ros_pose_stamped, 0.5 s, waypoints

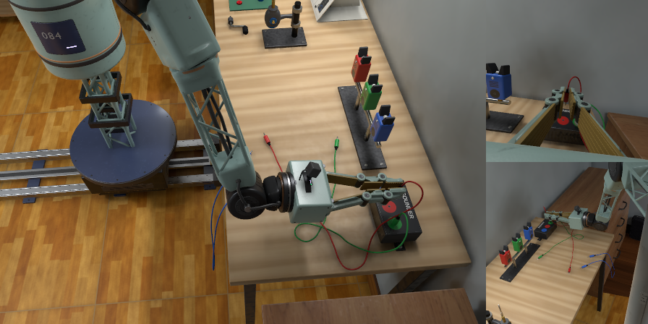R 728 867 138, -2 99 -11, 100 2 0, 10. Camera 1164 513 920, -56 2 -82, 6 100 -2
pose: {position: {x: 0.7282, y: 0.8665, z: 0.1382}, orientation: {x: -0.520, y: -0.532, z: -0.467, w: 0.478}}
gripper: {position: 0.0104}

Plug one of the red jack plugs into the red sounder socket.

pose: {position: {x: 0.7287, y: 0.8658, z: 0.0892}, orientation: {x: -0.520, y: -0.526, z: -0.471, w: 0.480}}
gripper: {position: 0.0000}
